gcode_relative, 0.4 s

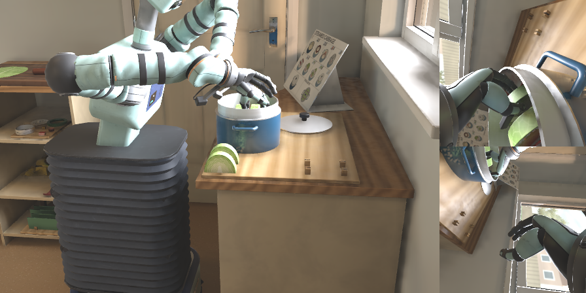R 519 -338 264, 76 0 -64, 22 94 26, 31, tips 13 18 105, 18 61 105, 3 62 106. L 460 -35 128, 2 41 -91, -100 1 -2, 31, tips 12 -17 104, 18 -61 105, 4 -61 105. Base. Camera 578 -1464 589, -15 92 -37, 99 15 -3

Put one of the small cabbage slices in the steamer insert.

T2 G91 G1 X-0.9 Y0.7 Z18.8 A0.0 B0.0 C0.0 S30.4
